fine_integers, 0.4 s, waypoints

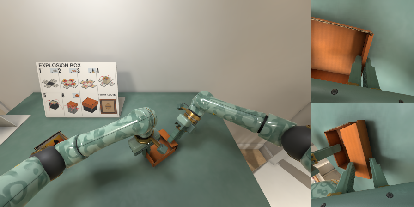R 473 -81 846, -37 57 -73, 41 -61 -68, 30. L 424 36 826, -1 0 -100, -58 82 0, 6. Base. Camera 173 -1 1326, 75 -1 -66, -1 -100 0
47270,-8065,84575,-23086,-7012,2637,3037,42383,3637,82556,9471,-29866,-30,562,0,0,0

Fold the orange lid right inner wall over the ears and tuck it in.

46581,-6900,84677,-24535,-7485,2125,3000,42407,3610,82508,9483,-29882,-8,37,-11,16,7
